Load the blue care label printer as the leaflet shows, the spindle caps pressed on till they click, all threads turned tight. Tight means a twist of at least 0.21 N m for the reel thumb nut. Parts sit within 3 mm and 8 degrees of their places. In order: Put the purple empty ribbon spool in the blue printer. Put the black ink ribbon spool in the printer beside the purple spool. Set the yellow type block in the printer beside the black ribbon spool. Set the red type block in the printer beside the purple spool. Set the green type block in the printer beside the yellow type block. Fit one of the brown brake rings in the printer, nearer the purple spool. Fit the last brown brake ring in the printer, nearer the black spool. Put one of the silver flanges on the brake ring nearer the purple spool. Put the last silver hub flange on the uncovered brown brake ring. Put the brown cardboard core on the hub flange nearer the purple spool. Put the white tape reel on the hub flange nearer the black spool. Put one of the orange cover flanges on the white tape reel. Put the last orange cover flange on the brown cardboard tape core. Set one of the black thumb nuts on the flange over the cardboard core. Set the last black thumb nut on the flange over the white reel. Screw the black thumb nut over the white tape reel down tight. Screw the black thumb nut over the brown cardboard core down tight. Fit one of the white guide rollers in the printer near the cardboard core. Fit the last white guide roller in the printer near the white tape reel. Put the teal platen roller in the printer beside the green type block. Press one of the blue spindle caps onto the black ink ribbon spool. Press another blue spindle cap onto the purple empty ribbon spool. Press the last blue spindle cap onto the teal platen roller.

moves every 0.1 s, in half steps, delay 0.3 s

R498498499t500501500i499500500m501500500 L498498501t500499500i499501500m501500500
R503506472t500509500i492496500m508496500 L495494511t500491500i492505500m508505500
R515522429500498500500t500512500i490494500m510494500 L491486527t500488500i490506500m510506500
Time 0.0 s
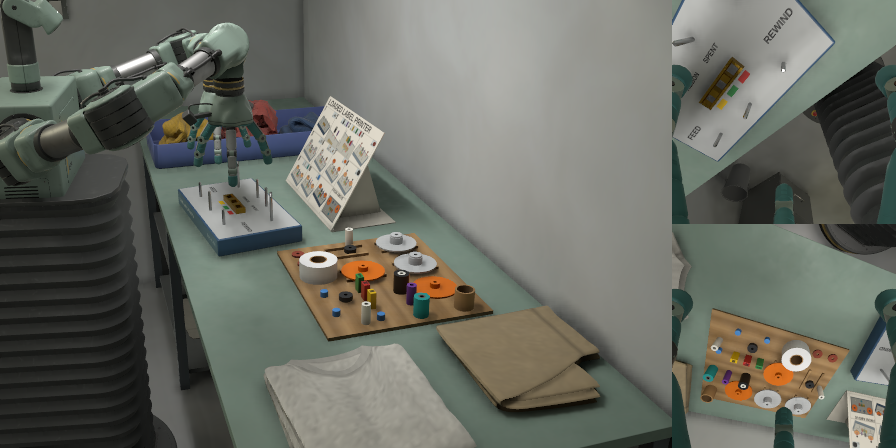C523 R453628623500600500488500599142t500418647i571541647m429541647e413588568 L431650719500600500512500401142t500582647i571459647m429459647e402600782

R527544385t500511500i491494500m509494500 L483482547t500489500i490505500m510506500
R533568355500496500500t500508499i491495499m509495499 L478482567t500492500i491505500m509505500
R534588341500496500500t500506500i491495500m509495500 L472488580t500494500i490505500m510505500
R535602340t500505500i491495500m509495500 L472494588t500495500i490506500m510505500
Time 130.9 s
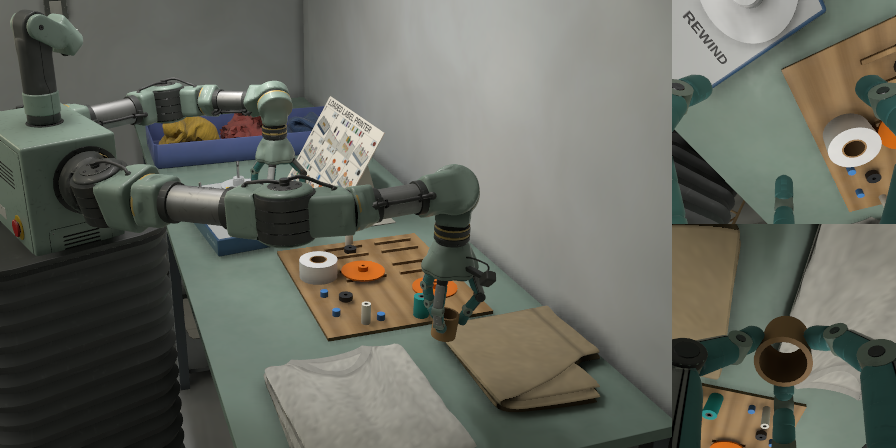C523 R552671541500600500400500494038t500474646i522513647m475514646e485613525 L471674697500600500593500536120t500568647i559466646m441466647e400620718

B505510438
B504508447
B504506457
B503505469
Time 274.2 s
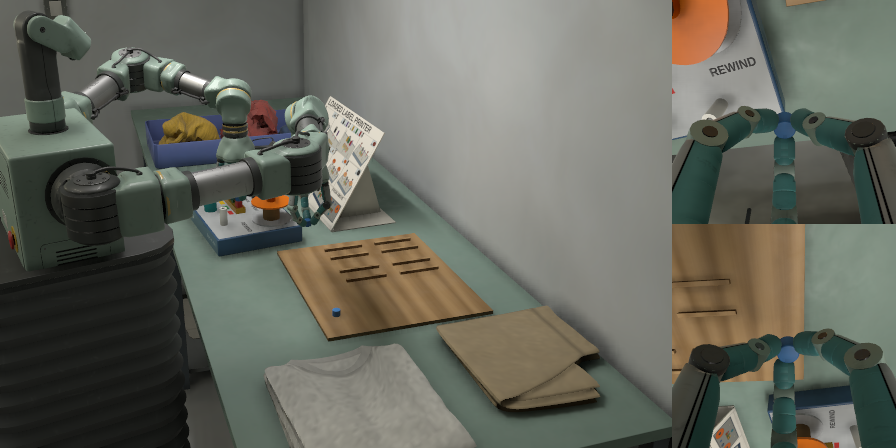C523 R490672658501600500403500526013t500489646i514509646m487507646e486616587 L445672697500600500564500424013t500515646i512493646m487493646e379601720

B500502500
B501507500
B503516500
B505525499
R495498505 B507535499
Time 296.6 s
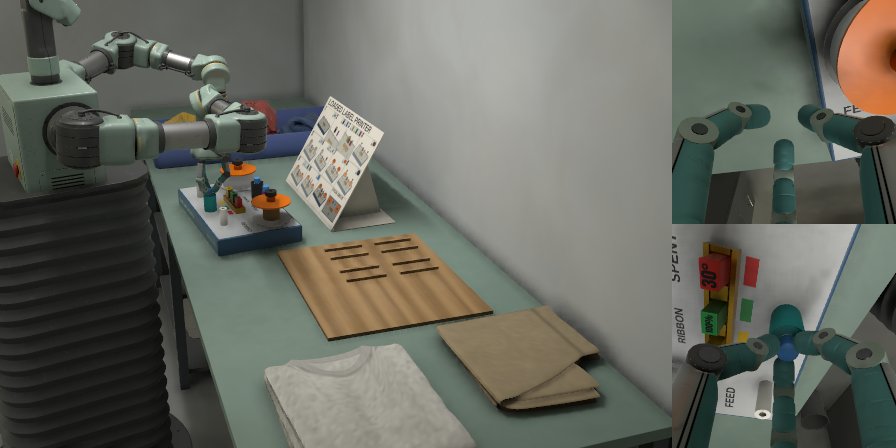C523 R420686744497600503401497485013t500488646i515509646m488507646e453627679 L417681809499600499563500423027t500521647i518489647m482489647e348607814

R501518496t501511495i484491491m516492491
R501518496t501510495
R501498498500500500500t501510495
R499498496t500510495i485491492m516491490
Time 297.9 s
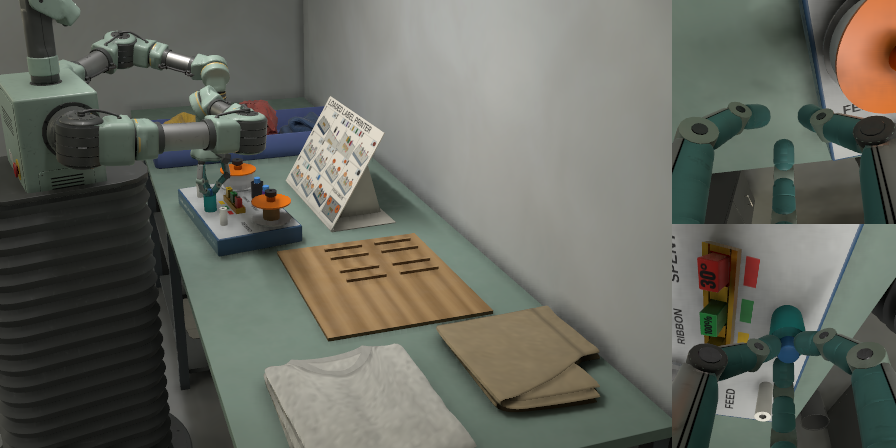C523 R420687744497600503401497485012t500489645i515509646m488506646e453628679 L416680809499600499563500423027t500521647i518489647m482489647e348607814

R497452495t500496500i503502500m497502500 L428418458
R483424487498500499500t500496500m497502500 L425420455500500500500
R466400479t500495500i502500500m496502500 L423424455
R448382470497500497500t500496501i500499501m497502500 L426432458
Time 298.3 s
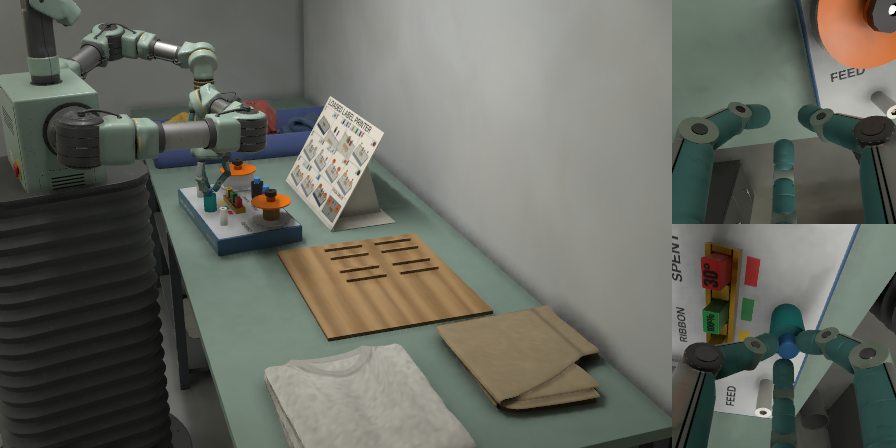C523 R420685744497600503401497485018t500486645i517510646m486508646e453627679 L408670804500600500563500423027t500521647i518489647m482489647e340601815

R439378465497500497500t500497501 L434442462
R437386464497500495500t500498501 L446460469
R441402466497500497500 L461476477
R459432475497500497500t500499500 L477488484
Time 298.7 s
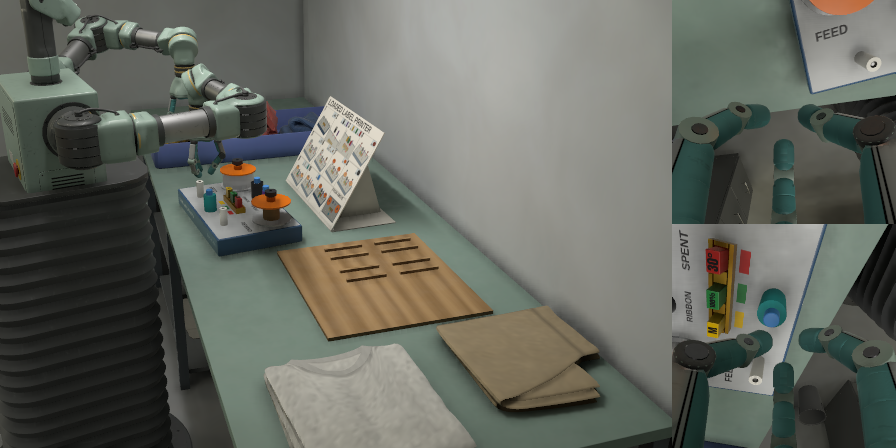C523 R416673742497600502401498486025t500481646i519511646m482510647e453618680 L398660798500600500563500423027t500521647i518489647m482489647e329596815

hold
hold
R497494495
hold
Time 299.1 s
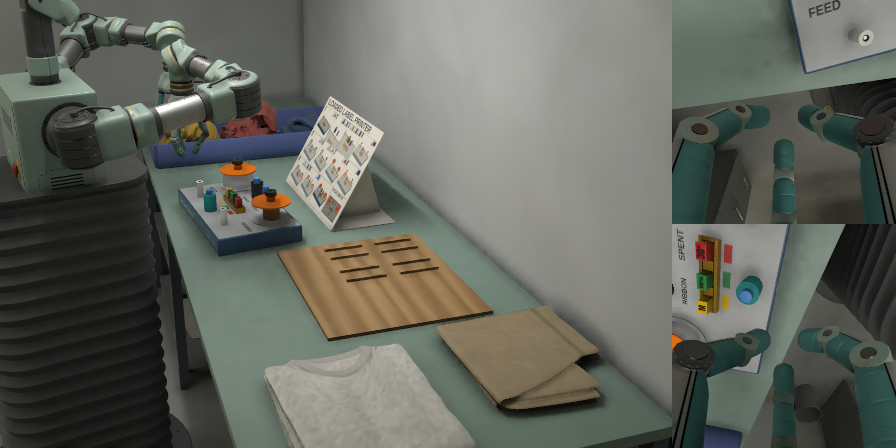C523 R407656737500600501401500486027t500479647i518510647m481511647e450606681 L391655794500600500563500423027t500521647i518489647m482489647e324595815

hold
hold
hold
hold
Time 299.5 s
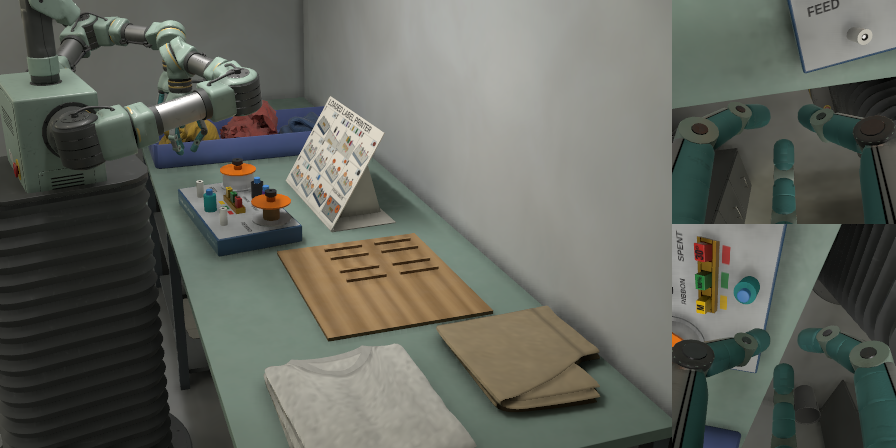C523 R406655736500600500401500486027t500479646i518510647m481511647e450605682 L391655794500600500563500423027t500521647i518489647m482489647e324595815

hold
L499496496
hold
hold
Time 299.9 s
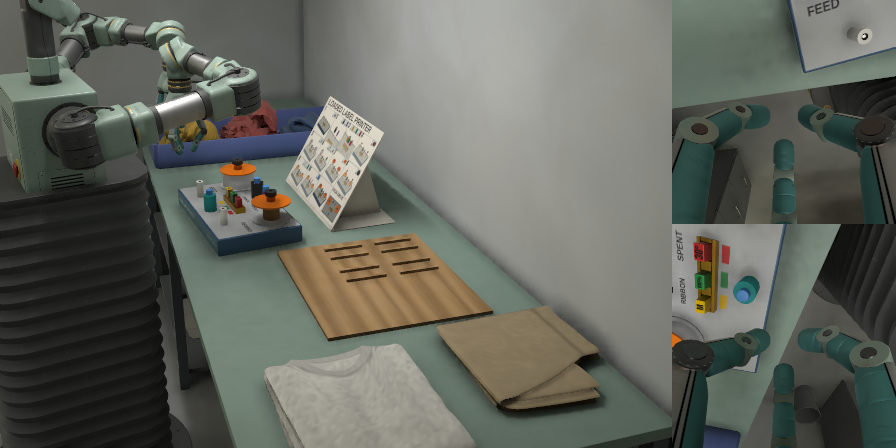C523 R406655736500600500401500486027t500479646i518510647m481511647e450605682 L391655794500600500563500423027t500521647i518489647m482489647e324595815

hold
hold
hold
hold
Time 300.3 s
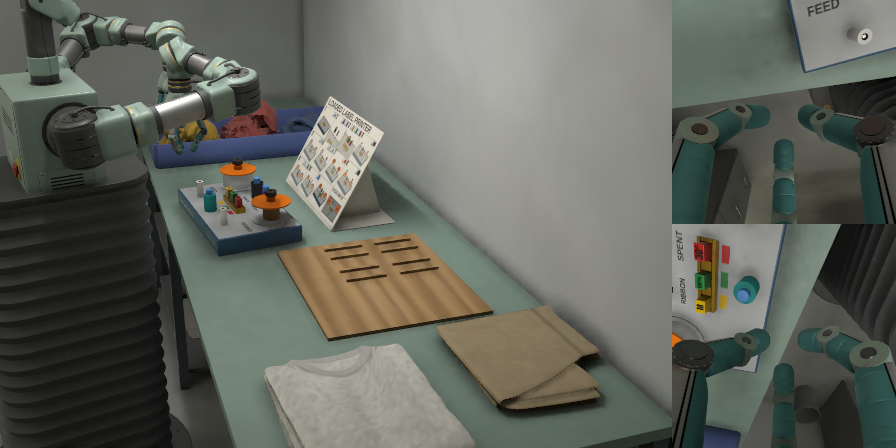C523 R406655736500600500401500486027t500479646i518510647m481511647e450605682 L391655794500600500563500423027t500521647i518489647m482489647e324595815

done
